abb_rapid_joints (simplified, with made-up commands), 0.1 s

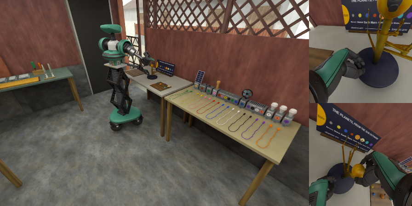R joints 33 50 -44 112 22 -88 76, 481 -258 1012, 1 2 -100, 85 -53 0, 26, tips 13 17 124, 15 74 125, 7 44 65, -10 41 58, -21 40 52. L joints 28 -8 -66 58 -18 -46 106, 453 -198 840, 13 -52 -85, -97 -26 0, 6, tips 15 -36 124, 24 -57 125, 7 -58 125, -10 -41 66, -22 -39 60. Torso joints 412. Base. Camera -1255 -1617 1659, 68 51 -53, 60 -80 -1
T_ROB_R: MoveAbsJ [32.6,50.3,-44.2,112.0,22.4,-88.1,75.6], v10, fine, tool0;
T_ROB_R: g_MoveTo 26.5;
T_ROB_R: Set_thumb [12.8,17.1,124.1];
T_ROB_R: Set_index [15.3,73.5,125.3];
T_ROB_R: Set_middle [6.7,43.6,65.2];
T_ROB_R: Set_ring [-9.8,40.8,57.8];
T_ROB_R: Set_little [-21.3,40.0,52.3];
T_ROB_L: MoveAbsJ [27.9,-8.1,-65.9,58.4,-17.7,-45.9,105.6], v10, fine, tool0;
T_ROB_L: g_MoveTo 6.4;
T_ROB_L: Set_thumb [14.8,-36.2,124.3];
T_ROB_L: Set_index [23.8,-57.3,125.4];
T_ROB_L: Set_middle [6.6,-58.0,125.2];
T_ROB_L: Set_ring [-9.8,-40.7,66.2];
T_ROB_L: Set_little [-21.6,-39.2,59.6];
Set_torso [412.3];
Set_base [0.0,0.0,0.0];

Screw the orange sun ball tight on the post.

T_ROB_R: MoveAbsJ [34.3,45.5,-44.4,109.2,18.8,-96.2,82.0], v200, fine, tool0;
T_ROB_R: g_MoveTo 12.1;
T_ROB_R: Set_thumb [15.3,25.0,123.6];
T_ROB_R: Set_index [15.7,67.5,124.8];
T_ROB_R: Set_ring [-9.9,41.1,57.1];
T_ROB_R: Set_little [-21.1,40.5,51.7];
T_ROB_L: MoveAbsJ [28.2,-8.9,-65.9,55.4,-17.7,-44.5,106.1], v150, fine, tool0;
T_ROB_L: g_MoveTo 15.4;
T_ROB_L: Set_thumb [15.3,-36.1,125.0];
T_ROB_L: Set_index [24.1,-57.0,126.0];
T_ROB_L: Set_middle [7.2,-74.5,131.4];
T_ROB_L: Set_ring [-9.8,-40.7,66.3];
T_ROB_L: Set_little [-21.2,-39.2,60.1];
Set_base [0.0,0.1,0.0];
